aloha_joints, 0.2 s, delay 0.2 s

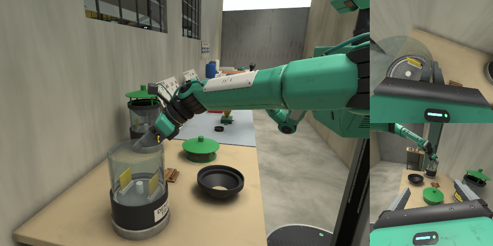R joints 2 30 20 136 -78 70 -57, 438 -223 1112, 42 91 -7, 84 -36 40, 110. L joints 104 51 -113 97 51 -50 -110, 765 326 1037, 75 6 -66, 7 -100 0, 7. Torso joints 639. Base. Camera 567 873 1290, 12 -94 -32, -99 -12 -1
[1.813, 0.890, -1.966, 1.697, 0.887, -0.880, -1.923, 0.07, 0.032, 0.523, 0.349, 2.366, -1.367, 1.217, -0.997, 1.00, 0.639, 0.000, 0.000, 0.000]

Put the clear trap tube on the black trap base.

[1.801, 0.888, -1.968, 1.696, 0.869, -0.877, -1.911, 0.00, 0.032, 0.523, 0.350, 2.366, -1.366, 1.217, -0.997, 1.00, 0.639, 0.000, 0.000, 0.000]
